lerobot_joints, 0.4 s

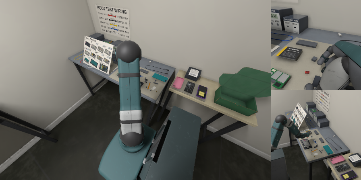R joints 56 31 119 -23 50, 422 -476 910, 61 -8 -79, -7 -100 5, 32, tips 16 14 112, 16 78 109, 6 43 75. Torso joints 592. Base. Head -59 50. Camera -20 106 1540, 33 -55 -77, -86 -51 0
{"j1.pos": 56.2, "j2.pos": 30.8, "j3.pos": 119.1, "j4.pos": -23.0, "j5.pos": 50.0, "grip.pos": 33, "thumb_x.pos": 15.8, "thumb_y.pos": 13.7, "thumb_z.pos": 111.6, "index_x.pos": 15.8, "index_y.pos": 77.9, "index_z.pos": 109.3, "middle_x.pos": 6.1, "middle_y.pos": 43.5, "middle_z.pos": 74.5, "t1.pos": 592.4, "forward.pos": 0.0, "left.pos": 0.0, "turn_left.pos": 0.0, "pan.pos": -59.3, "tilt.pos": 50.1}

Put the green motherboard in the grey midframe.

{"j1.pos": 55.4, "j2.pos": 31.7, "j3.pos": 117.8, "j4.pos": -22.3, "j5.pos": 55.1, "grip.pos": 26, "thumb_x.pos": 16.3, "thumb_y.pos": 20.6, "thumb_z.pos": 106.2, "index_x.pos": 15.9, "index_y.pos": 76.5, "index_z.pos": 108.0, "middle_x.pos": 6.1, "middle_y.pos": 43.5, "middle_z.pos": 74.4, "t1.pos": 592.4, "forward.pos": -0.1, "left.pos": 0.0, "turn_left.pos": 0.0, "pan.pos": -59.2, "tilt.pos": 50.1}
